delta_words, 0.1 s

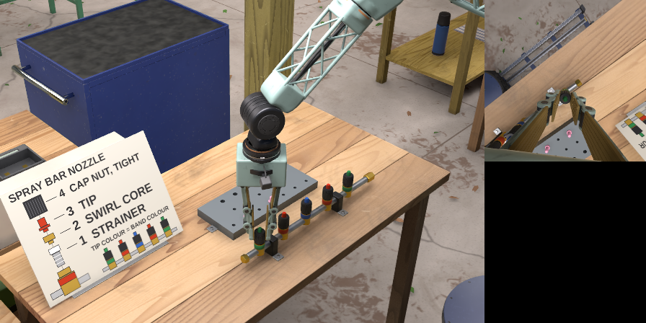R 48 1140 1346, 0 100 0, -100 0 2, 28. Base. Camera 1248, 0 57 82, 100 0 0

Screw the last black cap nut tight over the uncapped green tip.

R right 0 cw 13 close 9 B500500500
